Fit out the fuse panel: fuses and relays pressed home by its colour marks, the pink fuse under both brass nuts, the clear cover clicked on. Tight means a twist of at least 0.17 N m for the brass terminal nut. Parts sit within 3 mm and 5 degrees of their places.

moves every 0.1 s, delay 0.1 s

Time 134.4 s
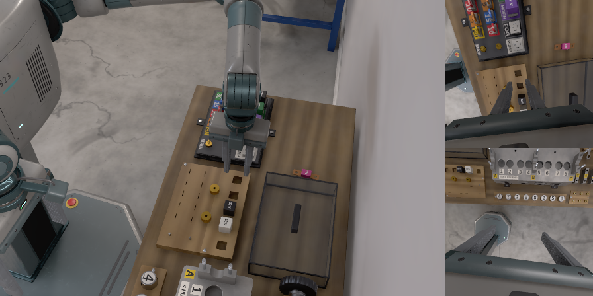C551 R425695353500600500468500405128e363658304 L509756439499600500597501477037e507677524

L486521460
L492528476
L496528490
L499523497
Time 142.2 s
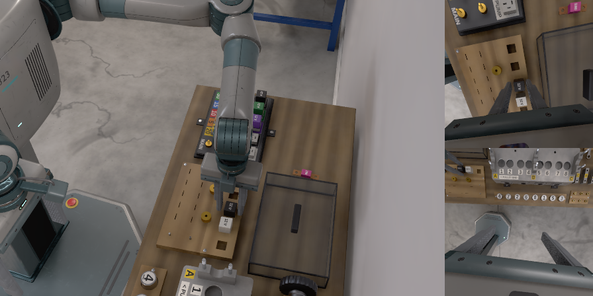C551 R425695353500600500468500405128e363658304 L506768422500600501597500474041e506684506

hold
hold
L499499501
L499498501
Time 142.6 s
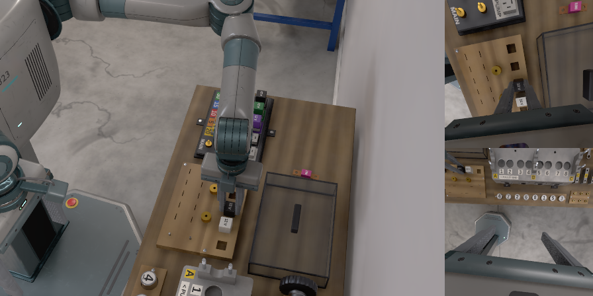C551 R425695353500600500468500405128e363658304 L506768422500600500597500474027e506685506

L499492501
L500483501
L500469503
L501459507500499500500
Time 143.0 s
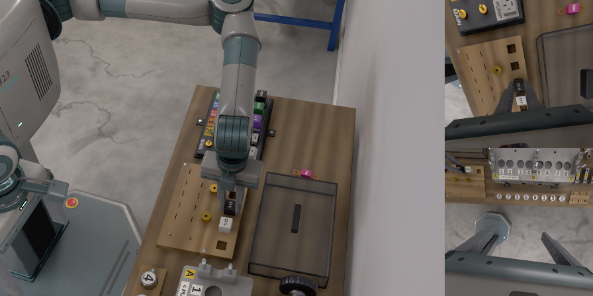C551 R425695353500600500468500405128e363658304 L506766422500600500597500474027e506684506

L506459524
L511468543
L515480559500499500500
L517489567
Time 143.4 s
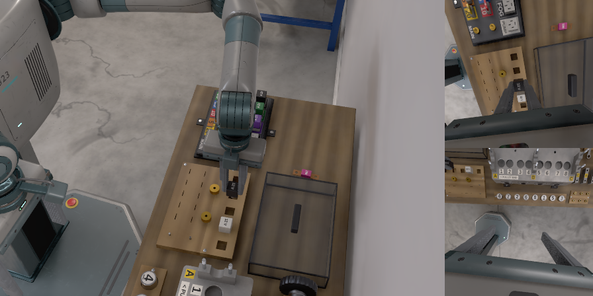C551 R425695353500600500468500405128e363658304 L508754430500600500597500475027e506677513

L518495570
L518497570501499500500e494497565
L518498570e491497564
L517499570501499500500
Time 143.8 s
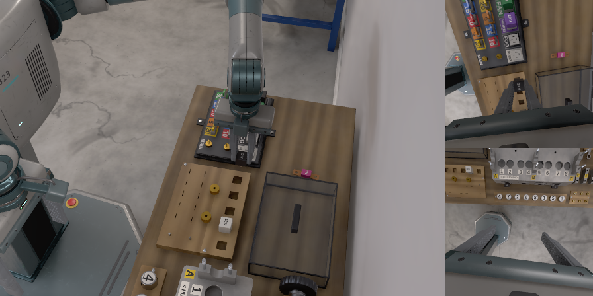C551 R425695353500600500468500405128e363658304 L514752452500600500597500476027e506676534

L517502569
L516507565500499500500
L513514553
L509520539500499500500
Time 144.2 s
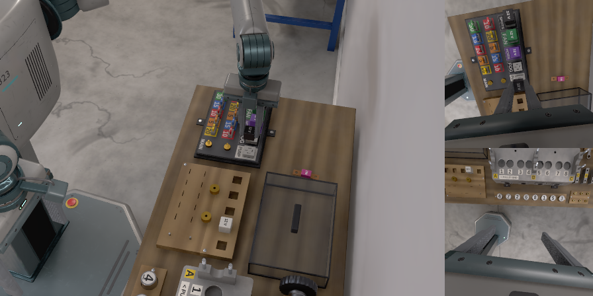C551 R425695353500600500468500405128e363658304 L519753472500600500597500477027e502676553

L505522523501499500500
L502520511
L500513504
hold
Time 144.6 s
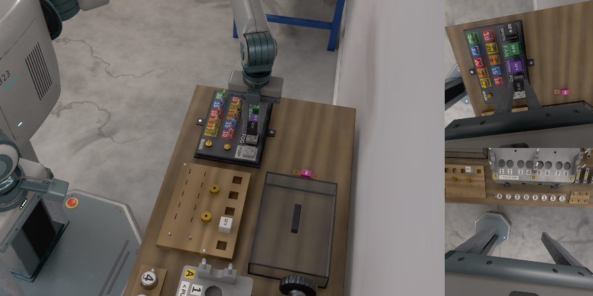C551 R425695353500600500468500405128e363658304 L521760480500600501598500478027e499680561

hold
L499500501
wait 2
L501501501
L501502501500499500500
